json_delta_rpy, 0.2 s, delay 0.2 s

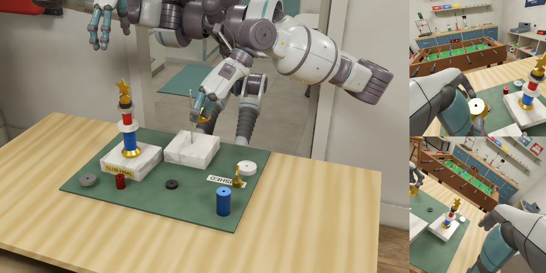R 637 -136 1168, 0 0 -100, 100 0 0, 119, tips 21 -14 152, 30 130 154, 6 130 155. L 776 194 1031, 0 -41 -91, -100 0 0, 29, tips 24 -25 134, 25 -92 135, 9 -56 79. Camera 1710 580 1558, -80 -32 -51, -36 93 -1

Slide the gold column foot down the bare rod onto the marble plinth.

{"right": {"position": {"x": 0.1, "y": 0.1, "z": 0.0}}, "left": {"position": {"x": -29.3, "y": -22.5, "z": 12.3}, "grip": 0.12}}
